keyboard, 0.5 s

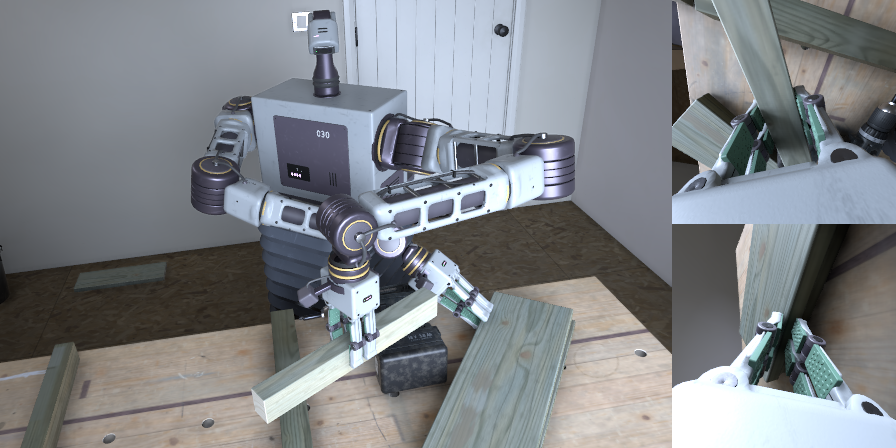R 245 747 945, 74 56 -38, -49 83 26, 16. L -10 648 748, 0 100 0, -64 0 77, 36. Camera 798, -3 49 87, 100 6 0

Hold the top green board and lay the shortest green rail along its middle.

R> x2 L> d114 s21 q11 x35
